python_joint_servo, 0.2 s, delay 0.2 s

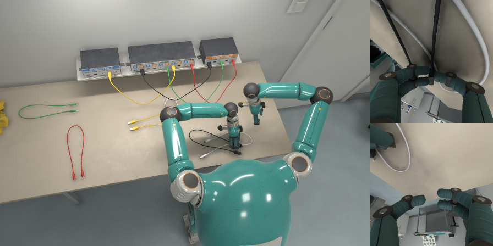R joints 129 68 -92 117 -72 105 -81, 410 -235 107, -20 -41 -89, 90 -43 0, 20, tips 0 -19 129, 12 18 130, -12 18 130. L joints 112 30 -81 99 -66 69 55, 315 -114 12, -48 -23 -85, 78 -56 -29, 5, tips 0 12 129, 12 -10 131, -12 -10 131. Torso joints 355. Base. Camera -145 397 1347, 42 -18 -89, -20 -97 10
right.servo_j([2.245, 1.191, -1.601, 2.040, -1.265, 1.827, -1.410])
right.gripper.move(0.020)
right.move_thumb(0.000, -0.019, 0.129)
right.move_index(0.012, 0.018, 0.130)
right.move_middle(-0.012, 0.018, 0.130)
left.servo_j([1.959, 0.519, -1.408, 1.723, -1.147, 1.209, 0.963])
left.gripper.move(0.005)
left.move_thumb(0.000, 0.012, 0.129)
left.move_index(0.012, -0.010, 0.131)
left.move_middle(-0.012, -0.010, 0.131)
torso.move(0.355)
base.move(0.000, 0.000, 0.000)

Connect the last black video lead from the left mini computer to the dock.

left.servo_j([2.002, 0.540, -1.367, 1.736, -1.101, 1.249, 0.983])
left.gripper.move(0.000)
left.move_thumb(0.000, -0.012, 0.109)
left.move_index(0.012, 0.010, 0.116)
left.move_middle(-0.012, 0.011, 0.117)
